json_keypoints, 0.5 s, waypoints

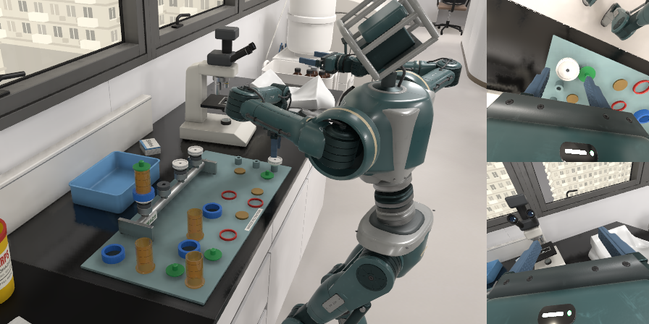R 492 -427 1195, 100 1 -1, 1 -100 1, 110. L 415 -88 944, -1 -1 -100, -39 92 -1, 67. Base. Camera -373 1225 1662, 51 -73 -45, -81 -59 3
{"right": {"points": [372.1, -428.2, 1196.1, 491.7, -362.5, 1194.7, 492.5, -492.5, 1195.6]}, "left": {"points": [416.2, -86.6, 1063.8, 398.4, -48.4, 943.4, 432.5, -127.9, 944.3]}, "base": [0.0, 0.0, 0.000]}

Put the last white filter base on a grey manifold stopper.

{"right": {"points": [372.3, -428.2, 1196.0, 491.9, -362.4, 1194.6, 492.8, -492.4, 1195.5]}, "left": {"points": [416.9, -86.8, 1028.5, 399.1, -48.6, 908.1, 433.2, -128.1, 908.9]}}
